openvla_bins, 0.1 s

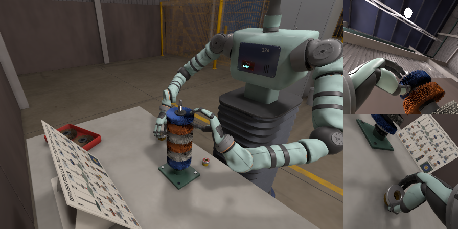R -54 100 992, 0 89 46, -54 39 -75, 50, tips 13 8 105, 20 70 105, 5 71 105. L 75 13 631, -86 -24 45, 0 88 47, 29, tips 13 -19 105, 21 -60 105, 6 -60 105. Base. Camera 585, 0 -89 -46

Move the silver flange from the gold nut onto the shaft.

130 118 114 128 128 128 110 128 128 128 128 128 128 128 128 128 139 130 122 126 128 127 90 128 128 128 128 128 128 128 128 128 128 128 128
